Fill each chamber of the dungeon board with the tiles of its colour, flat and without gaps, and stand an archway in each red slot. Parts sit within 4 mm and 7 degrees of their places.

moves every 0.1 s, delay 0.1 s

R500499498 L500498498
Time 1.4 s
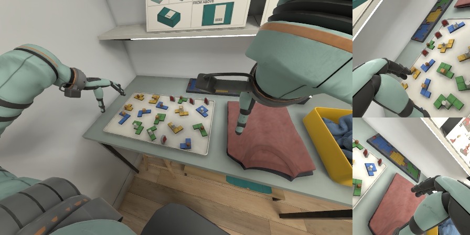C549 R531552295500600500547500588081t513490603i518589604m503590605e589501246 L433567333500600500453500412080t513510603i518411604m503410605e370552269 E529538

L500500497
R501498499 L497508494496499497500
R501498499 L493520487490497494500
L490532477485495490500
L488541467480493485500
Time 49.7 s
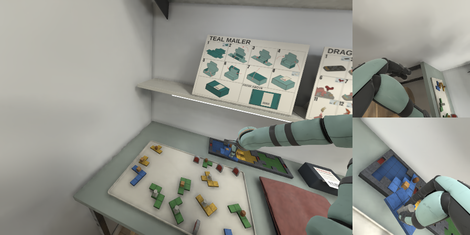C529 R587610366500600498538502592003t513528604i513550605m506536556e604518291 L430603198560485579566453441080t513510603i518411604m503410605e486586122 E467518

R508504556501483500500
R508505555501483500500
R507505548501485500500
R505506538501489500500e491543521
R503506524501493500500e490527516
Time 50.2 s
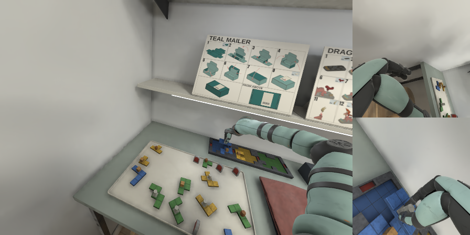C529 R592613395499600497509503600003t513528604i513550605m506536556e608546303 L429603198560485579566453441080t513510603i518411604m503410605e485586122 E467518

R501505512501496500500e493517509
R500505504e497512504
R500504499e499505502
R500505498
R499505499
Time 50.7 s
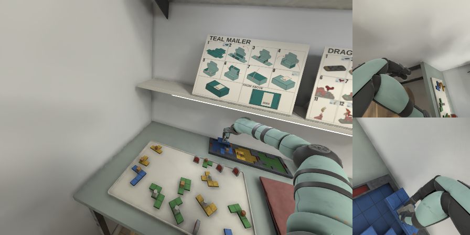C529 R593616401500600498503502600003t513528604i513550605m506536556e605555308 L430603198560485579566453441080t513510603i518411604m503410605e486586122 E467518

R499504499
R499504498
R500502498
R500500499
hold
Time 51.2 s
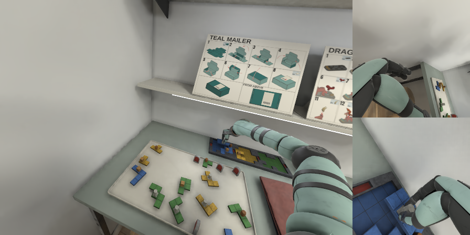C529 R592619400499600498503502600003t513528604i513550605m506536556e605557308 L430603198560485578566453441080t513510603i518411604m503410605e486586122 E467518

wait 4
R500497498
hold
hold
hold
R499498497502498503500
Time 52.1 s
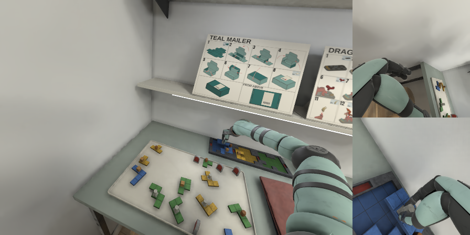C529 R592619400499600498503502600003t513528604i513550605m506536556e605557308 L430603198560485579566453441080t513510603i518411604m503410605e486586122 E467518

R498499496504497506500
R499501496
R500502498501499502500
R500501499
R500501499
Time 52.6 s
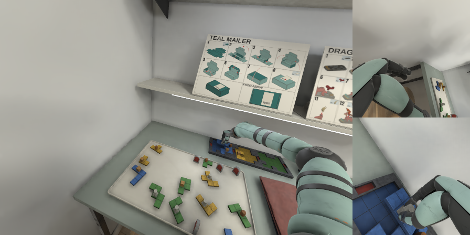C529 R592620400493600501500499600003t513528604i513550605m506536556e606556306 L430603198560485579566453441080t513510603i518411604m503410605e486586122 E467518

R500501499501500498500
R500500499502500497500
R500500498501501498500
R500500498500502499500
R500499499
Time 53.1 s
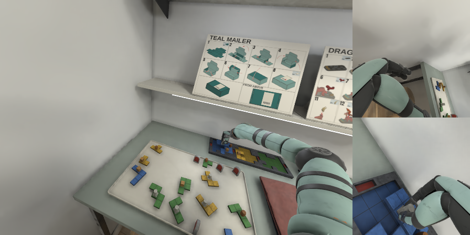C529 R592622400496600503501497600003t513528604i513551605m506536556e607557306 L430603198560485579566453441080t513510603i518411604m503410605e486586122 E467518

hold
hold
R500499498502500500500t500504499i500496499
R500500498t500501500i500499500
Rt500499500i500501500
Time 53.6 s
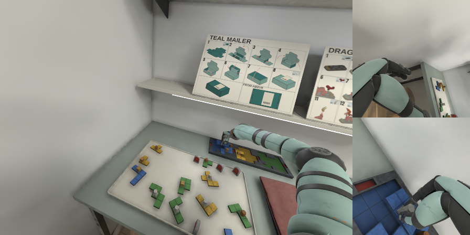C529 R592622400497600504502496600003t513528604i513551605m506536556e607556306 L430603198560485579566453441080t513510603i518411604m503410605e486586122 E467518

Rt500499500i500501500
R500497499t500498500i500502500
R500494499t500497500i500502500
R500489499t500494500i500506500m500500501
R499486499t500493500i500507500m500499503
